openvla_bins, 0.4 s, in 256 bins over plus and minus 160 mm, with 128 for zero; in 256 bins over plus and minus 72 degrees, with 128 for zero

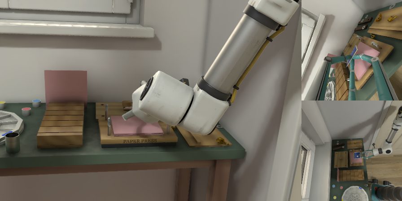R -30 18 881, -18 8 98, 2 100 -7, 0, tips 0 -5 200, 6 5 199, -5 5 200. Base. Camera 380, 5 -95 -30

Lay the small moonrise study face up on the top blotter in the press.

125 144 138 128 125 127 0 128 128 128 128 128 128 128 128 128 128 128 128
